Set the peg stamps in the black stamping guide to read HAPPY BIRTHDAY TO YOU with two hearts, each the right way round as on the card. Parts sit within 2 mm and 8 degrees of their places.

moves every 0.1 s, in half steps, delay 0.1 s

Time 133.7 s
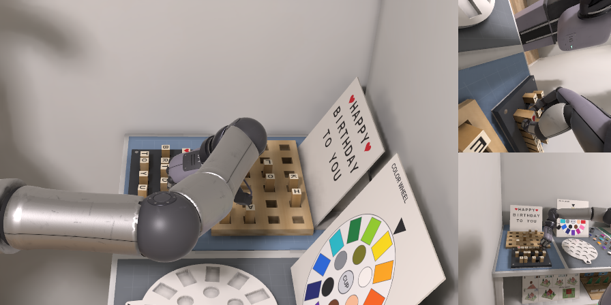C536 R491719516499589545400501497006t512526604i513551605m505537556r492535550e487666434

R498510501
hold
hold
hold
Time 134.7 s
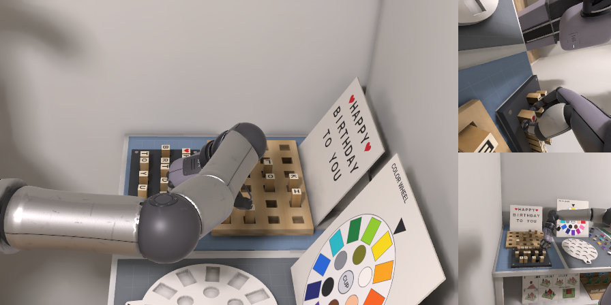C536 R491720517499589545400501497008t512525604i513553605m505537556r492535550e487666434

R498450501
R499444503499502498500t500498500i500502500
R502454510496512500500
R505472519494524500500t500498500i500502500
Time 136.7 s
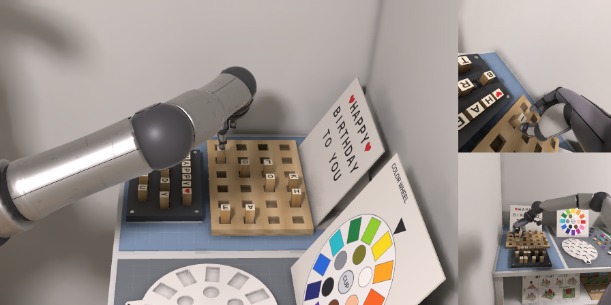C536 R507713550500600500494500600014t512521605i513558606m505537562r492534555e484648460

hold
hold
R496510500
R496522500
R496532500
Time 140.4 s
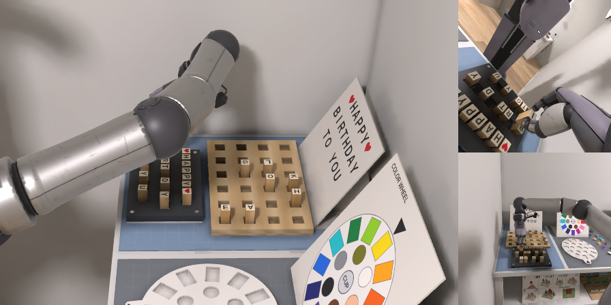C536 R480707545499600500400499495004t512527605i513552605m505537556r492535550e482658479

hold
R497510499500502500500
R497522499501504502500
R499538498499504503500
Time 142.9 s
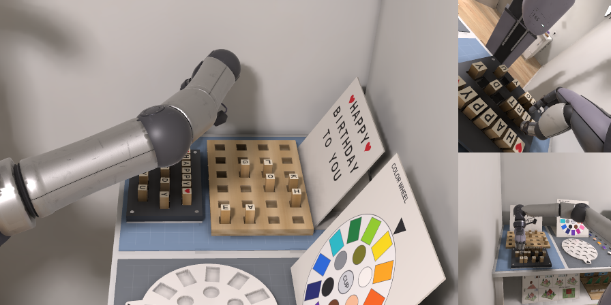C536 R480714545497600500400497498011t512523605i513556606m505537557r492535551e483661479

R538472481500530500500m500501503r500499504
R566488470499548498500t500499500m500500502e519500445
R588496461499564498500m500500502r500500502
R610498452499580498500
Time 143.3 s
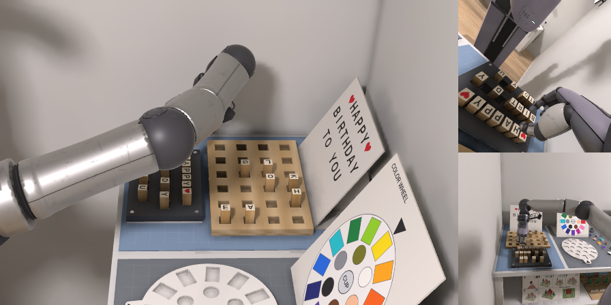C536 R490710540498600500403498523014t513521605i513558606m506537560r492534555e485660471

R623498447499592498500m500500501
R634496441499598498500m500500501
R637498439499602498500
R636500440499600498500
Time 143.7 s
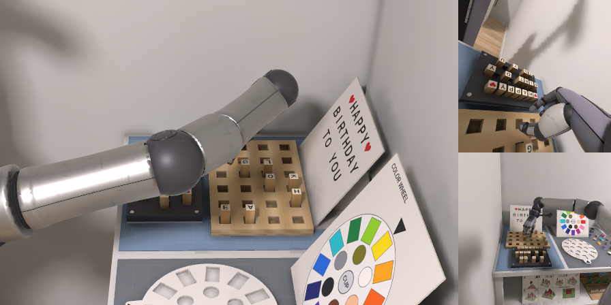C536 R513710530499600500431499572014t513521605i513558606m506537561r492534555e488660457

R628500443499596498500m500499501
R615504448499586498500
R601508456499574498500
R576510468499556498500
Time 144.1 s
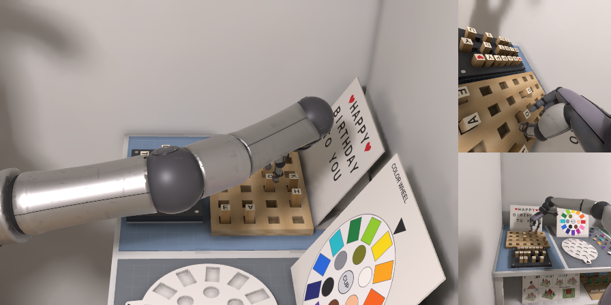C536 R534711521499600500477500597013t513521605i513558606m506537562r492534555e488660450

R551510478499538498500
R527506487499522498500
hold
R502498499
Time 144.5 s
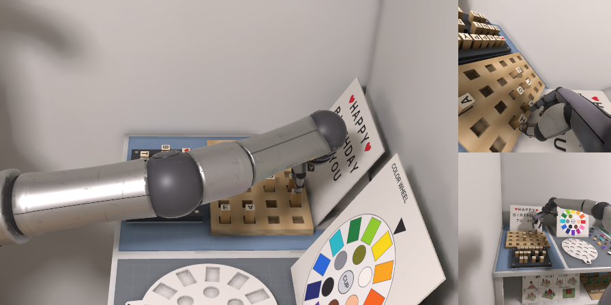C536 R542713518499600500495500600013t513521605i513558606m506536562r492534555e488660449

hold
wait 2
R496510501
R496522501
R496532501e506522498
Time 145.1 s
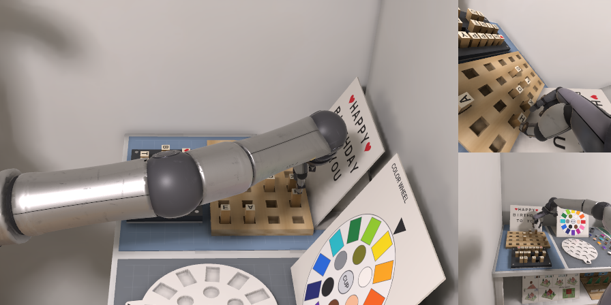C536 R542714518500600500495500600013t513521605i513558606m506536562r492534555e488661449

R496532501t500502499i500497499
R498526501t500502500i500498500
R498518501t500505500i500494500
R498510501i500495500
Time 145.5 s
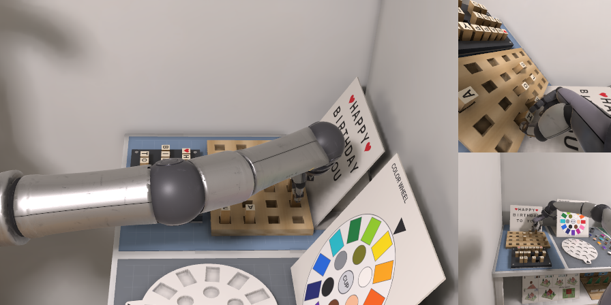C536 R542719518500600500495500600011t513523605i513556606m506536562r492534555e489664449

Rt499505500i500493500
Rt500505500i501493500
Rt500503499i501496499
Rt501506498i501494497m500500498r500500498
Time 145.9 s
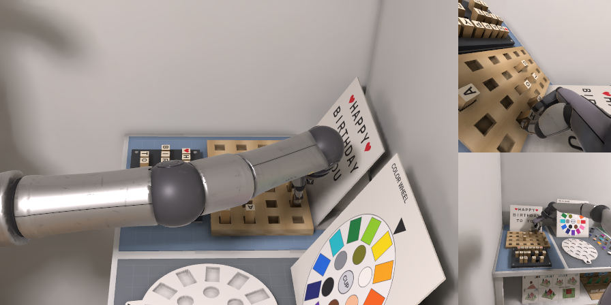C536 R541720518500600500495500600005t513526605i513551607m506536562r492534555e489664449

R498496501m500500497
R498484501t501510498i501492498r500500497
R496468501m500500497
R496448501
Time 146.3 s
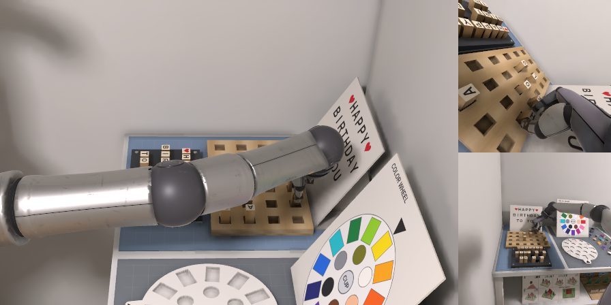C536 R542719519500600500495500600005t513527605i513551606m506537559r492534553e489663449

R496436500500498500500t500508498i501491498m500500497r500500498
R487438501500492500500
R475448503500482500500
R454466509500468500500t501508498r500501498
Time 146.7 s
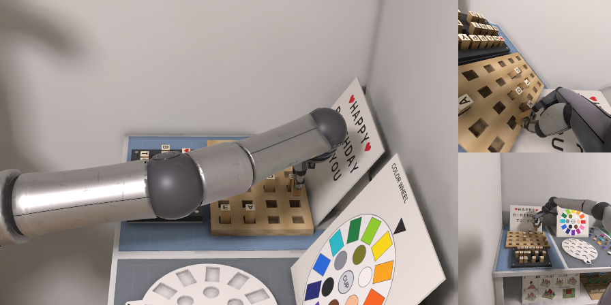C536 R541709519500600500493500600004t513527605i513551606m506537556r492534551e488659449

R434482513500452500500
R412494515500438500500
R397498517500426500500
R383498520500416500500
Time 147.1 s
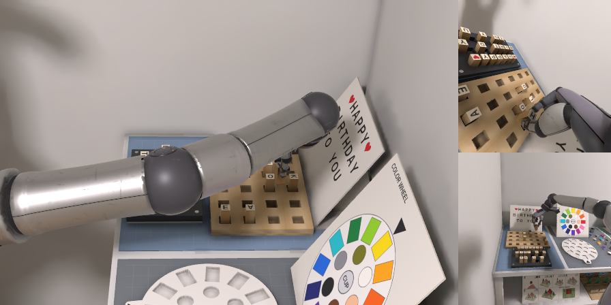C536 R529707521500600500464500593004t513527605i513551606m506537556r492535549e488658448

R376498523500408500500
R371498523500406500500
R371500523498406501500e499500535
R375500521498408501500
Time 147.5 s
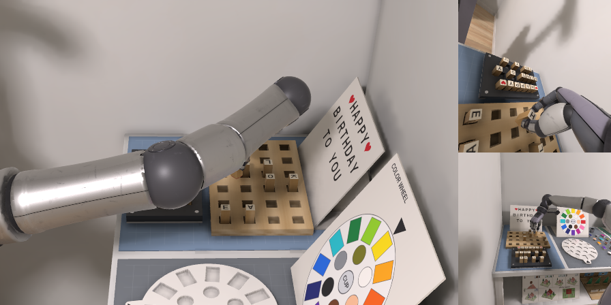C536 R508707524501600500421500561004t513527605i513551606m506537556r492535549e487657452

R381500521498414501500
R396500519500424500500
R410502516500434500500
R432502512501450502500
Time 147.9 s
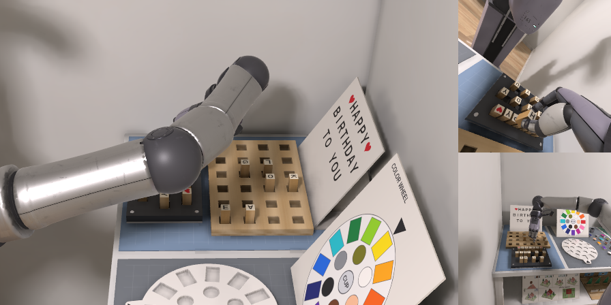C536 R488707528501600500401501515004t513527605i513551606m506537556r492535549e487656460

R454502508499466503500
R474502504498482501500
hold
R494500500500498500500
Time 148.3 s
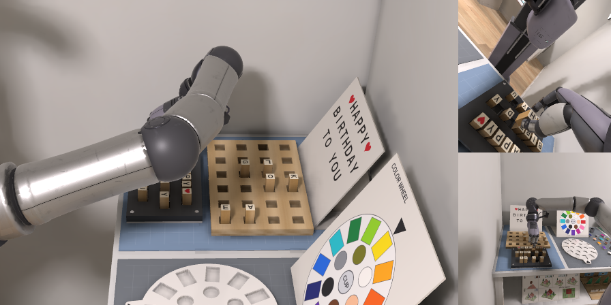C536 R481707529500600500400500495004t513527605i513551606m506537556r492535549e486655463

hold
hold
hold
R498508501499502503500
R498520501500502504500
